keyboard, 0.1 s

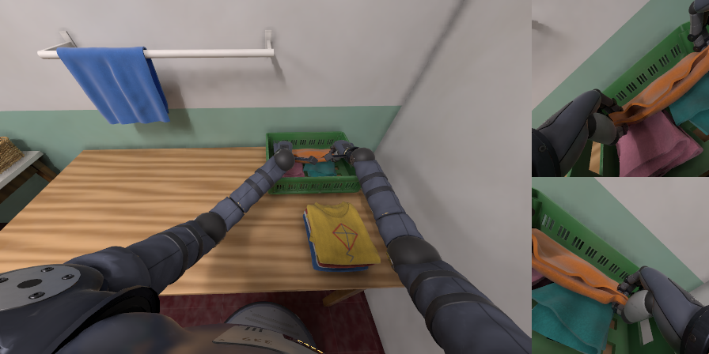R 305 539 606, 0 93 36, 1 -36 93, 9, tips 16 36 123, 21 59 124, 4 61 124, -13 56 122, -27 58 109. L 90 539 600, 4 93 38, -9 38 -92, 8, tips 16 -38 123, 21 -60 125, 4 -62 124, -12 -57 122, -28 -60 109. Base. Head 14 48. Camera 616, 0 74 67, 100 0 0

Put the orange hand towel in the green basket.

R> f3 s5 k2 x9 L> f2 s5 k2 x8
